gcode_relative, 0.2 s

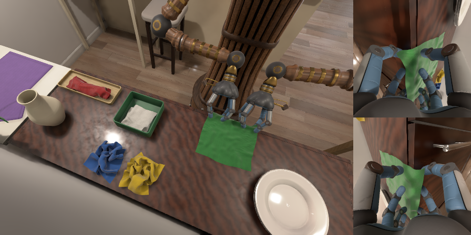R 579 -49 -2, 76 2 -65, -48 70 -54, 62, tips 0 -42 177, 43 2 177, 0 40 176, -41 0 176. L 578 116 -2, 76 -5 -64, 49 68 54, 62, tips 0 42 177, 41 0 177, 0 -40 176, -40 0 176. Base. Camera 1036 -112 745, -44 -15 -88, -35 93 2

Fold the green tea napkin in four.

T1 G91 G1 X-1.3 Y-1.3 Z1.8 A-0.1 B-0.7 C0.1 S53.1
T1 M100 (thumb) 0.0 2.1 -0.2
T1 M100 (index) -2.8 -0.4 -0.3
T1 M100 (middle) 0.0 -3.0 -0.1
T1 M100 (ring) 3.1 0.0 -0.1
T2 G91 G1 X-1.4 Y1.3 Z1.4 A0.1 B-0.6 C-0.3 S54.4
T2 M100 (thumb) 0.0 -2.7 -0.2
T2 M100 (index) -2.2 0.0 -0.5
T2 M100 (middle) 0.0 2.1 -0.1
T2 M100 (ring) 2.3 0.0 -0.1
